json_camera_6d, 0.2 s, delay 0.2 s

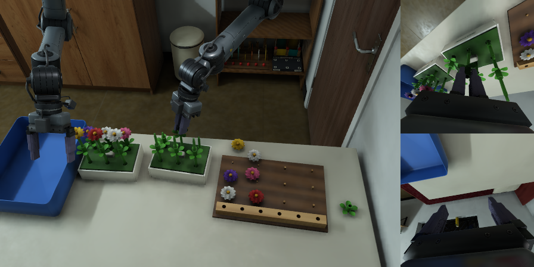R -408 62 956, -3 97 26, 99 6 -11, 94. L -65 -17 1149, -21 79 58, 65 56 -51, 14. Base. Camera 1787, -5 -65 -76
{"right": {"position": [-0.408, 0.062, 0.956], "rotation": [0.125, -0.250, 0.960, 0.992, 0.062, -0.113], "gripper": 0.094}, "left": {"position": [-0.065, -0.017, 1.149], "rotation": [0.728, -0.267, 0.631, 0.651, 0.558, -0.515], "gripper": 0.014}, "base": [0.000, 0.000, 0.000]}

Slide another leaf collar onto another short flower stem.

{"right": {"position": [-0.408, 0.062, 0.956], "rotation": [0.125, -0.250, 0.960, 0.992, 0.062, -0.113], "gripper": 0.094}, "left": {"position": [-0.065, -0.005, 1.162], "rotation": [0.728, -0.267, 0.631, 0.651, 0.558, -0.515], "gripper": 0.010}, "base": [0.000, 0.000, 0.000]}
